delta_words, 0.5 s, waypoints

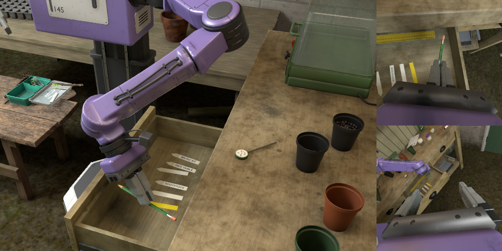R -452 357 814, 55 58 -60, -82 26 -51, 94. L -88 648 610, 45 83 -33, -60 0 -80, 6. Camera 776, 1 59 81, 100 -1 0

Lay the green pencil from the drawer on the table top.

R right 0 L right 15 up 64 near 6 cw 5 close 6
